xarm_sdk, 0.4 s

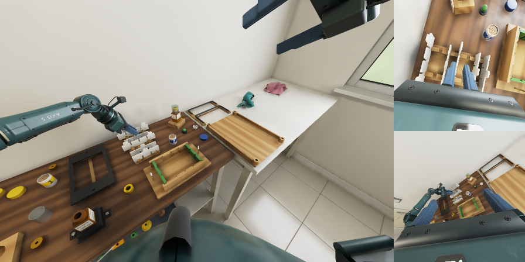R 402 -177 479, 69 50 -52, 32 -86 -40, 110. L 608 233 97, 27 -43 -86, -85 -53 0, 18. Base. Camera 113 -9 504, 75 -8 -66, -11 -99 0
right.set_servo_cartesian([402.4, -177.4, 478.8, -142.7, -49.3, -9.5])
right.set_gripper_position(850)
left.set_servo_cartesian([608.1, 232.9, 96.8, 179.8, -30.2, -57.7])
left.set_gripper_position(137)
base.move(0.0, 0.0, 0.0)

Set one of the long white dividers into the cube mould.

right.set_servo_cartesian([402.3, -177.4, 478.8, -142.7, -49.3, -9.5])
left.set_servo_cartesian([610.8, 235.2, 83.1, 179.8, -30.2, -59.2])
